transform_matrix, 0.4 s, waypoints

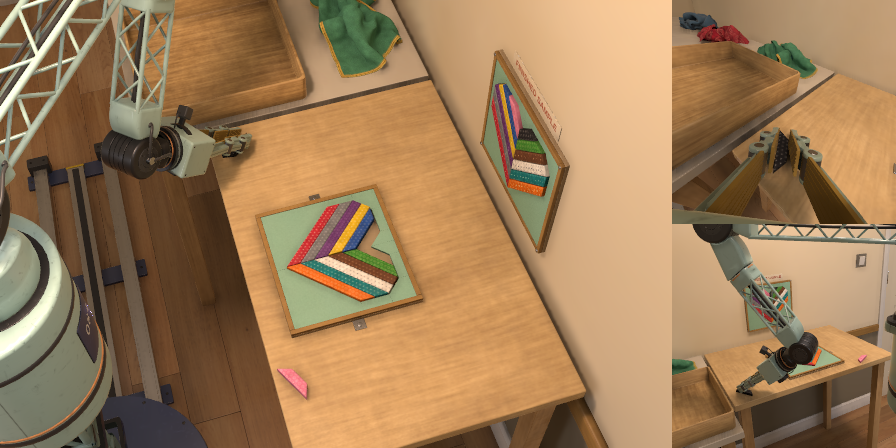R 496 472 835, 65 45 -62, 57 -82 1, 19. Camera 363 -850 2343, 15 56 -82, 95 -30 -3
matrix: 0.501 0.574 0.647 0.496 0.357 -0.819 0.450 0.472 0.788 0.006 -0.615 0.835; gripper: 0.019

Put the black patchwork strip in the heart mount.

matrix: 0.486 0.606 0.630 0.501 0.373 -0.796 0.477 0.463 0.790 0.003 -0.613 0.859; gripper: 0.000
